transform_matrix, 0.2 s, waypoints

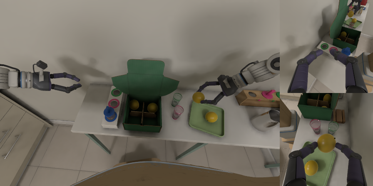R 389 -367 1008, 14 61 -78, 98 -18 4, 46, tips 0 -31 146, 0 32 146. L 475 215 1107, 29 -79 -54, -94 -34 -1, 18, tips 0 18 146, 0 -17 147. Base. Head -8 54. Camera 88 -11 1515, 58 -8 -81, -14 -99 0
right matrix: 0.112 0.984 0.141 0.389 0.775 -0.175 0.607 -0.367 0.622 0.042 -0.782 1.008; gripper: 0.046; thumb: 0.000 -0.031 0.146; index: 0.000 0.032 0.146
left matrix: 0.179 -0.941 0.287 0.475 -0.512 -0.338 -0.790 0.215 0.840 -0.006 -0.542 1.107; gripper: 0.018; thumb: 0.000 0.018 0.146; index: 0.000 -0.017 0.147
base: 0.000 0.000 0.000
head: -0.137 0.942

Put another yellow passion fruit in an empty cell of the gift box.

right matrix: 0.067 0.991 0.115 0.354 0.786 -0.123 0.606 -0.251 0.615 0.050 -0.787 1.014; gripper: 0.032; thumb: 0.000 -0.022 0.144; index: 0.000 0.017 0.143
left matrix: 0.177 -0.943 0.281 0.474 -0.517 -0.332 -0.789 0.215 0.837 -0.006 -0.546 1.107; index: 0.000 -0.018 0.147
base: 0.001 0.001 0.001
